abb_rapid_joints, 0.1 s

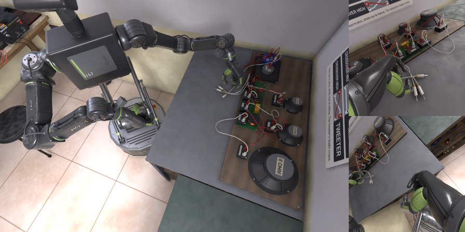R joints 74 14 -67 103 79 -71 107, 373 160 174, -52 70 -49, 77 15 -62, 11, tips 18 28 107, 18 65 107, 7 44 74, -10 40 66, -22 39 59. L joints -20 45 57 99 66 -80 12, 330 591 46, 20 -34 -92, -84 -54 2, 10, tips 17 -29 106, 18 -65 108, 7 -43 74, -10 -40 66, -21 -39 59. Torso joints 301. Base. Camera 775 176 807, -46 9 -88, 36 93 -9
T_ROB_R: MoveAbsJ [74.3,13.6,-67.5,103.4,79.4,-70.6,107.0], vmax, fine, tool0;
T_ROB_R: g_MoveTo 11.1;
T_ROB_R: Set_thumb [17.6,28.4,106.9];
T_ROB_R: Set_index [17.6,65.3,107.3];
T_ROB_R: Set_middle [6.6,43.6,73.9];
T_ROB_R: Set_ring [-10.1,40.3,65.9];
T_ROB_R: Set_little [-21.6,39.4,59.3];
T_ROB_L: MoveAbsJ [-19.8,45.4,56.6,99.1,65.6,-80.0,12.1], vmax, fine, tool0;
T_ROB_L: g_MoveTo 9.9;
T_ROB_L: Set_thumb [17.3,-29.0,106.4];
T_ROB_L: Set_index [17.9,-64.5,107.6];
T_ROB_L: Set_middle [6.7,-43.2,74.1];
T_ROB_L: Set_ring [-10.0,-40.1,66.4];
T_ROB_L: Set_little [-21.1,-39.3,59.5];
Set_torso [300.8];
Set_base [0.0,0.0,0.0];

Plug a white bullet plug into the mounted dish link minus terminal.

T_ROB_R: Set_thumb [17.5,27.9,106.5];
T_ROB_R: Set_index [17.6,65.2,107.3];
T_ROB_R: Set_middle [6.6,43.6,73.2];
T_ROB_R: Set_ring [-10.2,40.4,65.8];
T_ROB_R: Set_little [-21.1,39.5,59.4];
T_ROB_L: MoveAbsJ [-18.6,42.9,51.7,101.3,62.8,-77.1,14.6], vmax, fine, tool0;
T_ROB_L: g_MoveTo 10.1;
T_ROB_L: Set_thumb [17.8,-28.6,106.0];
T_ROB_L: Set_index [17.9,-64.6,107.6];
T_ROB_L: Set_middle [6.6,-43.2,74.2];
T_ROB_L: Set_little [-20.7,-39.2,59.5];
